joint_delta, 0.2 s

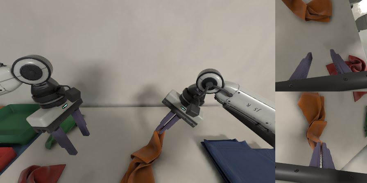R joints 77 40 -60 103 -92 86 93, 503 -94 979, 19 42 -89, 51 74 45, 5. L joints 99 53 -80 110 103 -95 -41, 429 200 997, 5 -14 -99, -98 18 -8, 61. Torso joints 316. Base. Head 0 26. Camera 162 0 1317, 90 0 -44, 0 -100 0

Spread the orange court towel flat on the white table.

R485495482442486496443501 L487481501499487526504500 B500500500 E499501
